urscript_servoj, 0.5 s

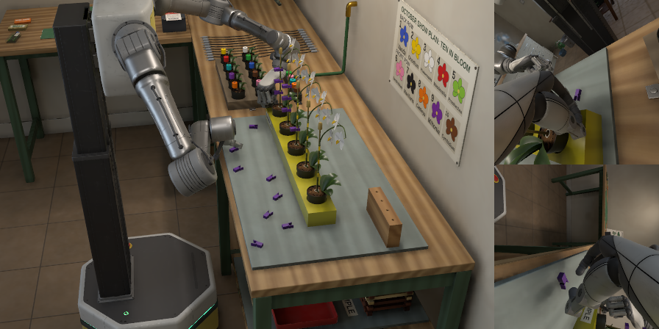R joints 19 55 -76 135 25 -28 -53, 359 -52 44, 59 39 -71, -56 83 0, 13, tips 16 30 122, 18 71 123, 7 47 80, -11 44 72. L joints 52 48 -62 100 105 -78 -101, 527 148 64, 11 -17 -98, 87 50 1, 0, tips 19 -46 120, 20 -55 121, 7 -49 67, -11 -47 60. Torso joints 812. Base. Camera 133 -1901 1163, 12 83 -54, 99 -16 -2
servoj([0.3381, 0.9631, -1.3282, 2.3614, 0.4333, -0.4957, -0.9243]) # right
rq_move(222) # right
set_thumb([0.016, 0.030, 0.122]) # right
set_index([0.018, 0.071, 0.123]) # right
set_middle([0.007, 0.047, 0.080]) # right
set_ring([-0.011, 0.044, 0.072]) # right
servoj([0.8993, 0.8331, -1.0793, 1.7392, 1.8389, -1.3622, -1.7660]) # left
rq_move(255) # left
set_thumb([0.019, -0.046, 0.120]) # left
set_index([0.020, -0.055, 0.121]) # left
set_middle([0.007, -0.049, 0.067]) # left
set_ring([-0.011, -0.047, 0.060]) # left
set_torso([0.812])
set_base([0.000, 0.000, 0.0000])

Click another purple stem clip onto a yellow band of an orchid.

servoj([0.3527, 0.9623, -1.3444, 2.3458, 0.4490, -0.4803, -0.9361]) # right
set_thumb([0.016, 0.029, 0.122]) # right
servoj([0.8903, 0.8252, -1.0847, 1.7223, 1.8323, -1.3572, -1.7816]) # left
set_thumb([0.022, -0.073, 0.107]) # left
set_index([0.025, -0.032, 0.106]) # left
set_middle([0.007, -0.048, 0.068]) # left
set_base([0.000, 0.000, 0.0001])
